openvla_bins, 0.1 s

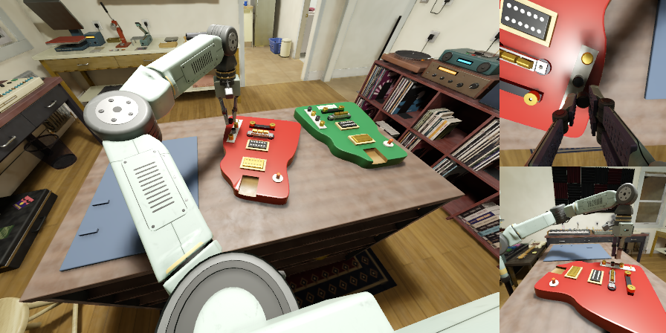R -77 -192 655, 0 68 74, -98 13 -12, 17. Base. Head -14 48. Camera 465, 0 -67 -74

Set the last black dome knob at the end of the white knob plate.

134 118 137 128 128 128 0 128 128 128 128 128
